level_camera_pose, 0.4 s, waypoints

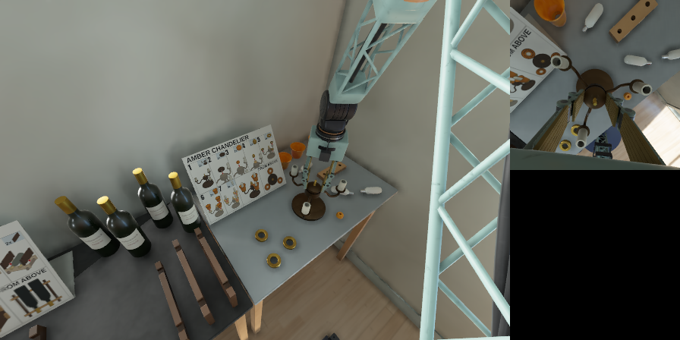R 241 627 573, 0 100 -1, 96 0 -28, 56. Base. Camera 780, 0 69 72, 100 0 0
R560657393500600499596500472056 B500500500

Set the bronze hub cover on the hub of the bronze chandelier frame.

R560657393500600500596500472070
